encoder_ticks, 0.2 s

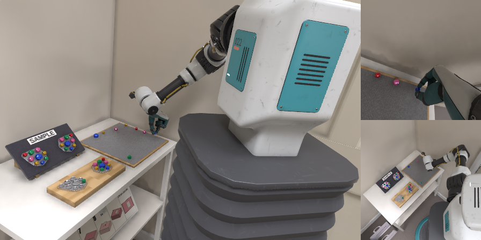R joints -43 65 91 44 -80 156, 89 -639 47, 0 0 -100, -82 -57 0, 0, tips 15 36 124, 16 58 125, 7 44 65, -10 41 58, -21 39 52. Torso joints 454. Base. Camera 316 467 591, -27 -88 -38, -96 23 15
1556,2791,3083,2552,1141,3821,0,15,36,124,16,58,125,7,44,65,-10,41,58,-21,39,52,454,0,0,2048

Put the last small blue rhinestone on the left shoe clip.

1558,2744,3176,2409,1108,3749,0,16,46,121,18,48,122,7,45,63,-10,41,58,-21,40,52,454,0,0,2048
